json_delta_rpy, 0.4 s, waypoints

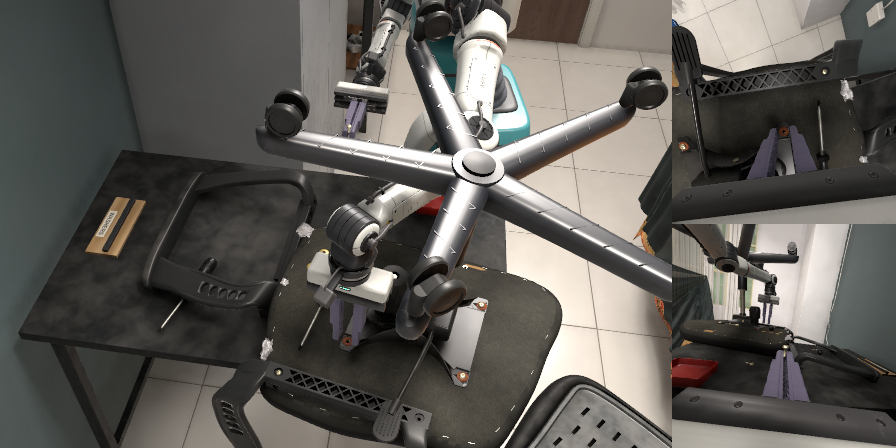R 293 187 847, 26 97 0, 97 -26 0, 4. L 323 756 858, 0 0 -100, 93 -37 0, 23. Base. Camera 383 1456 1845, -4 -70 -72, -100 3 2

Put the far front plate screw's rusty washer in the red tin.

{"right": {"grip": 0.00}, "left": {"position": {"x": 2.5, "y": 0.7, "z": -10.4}}}
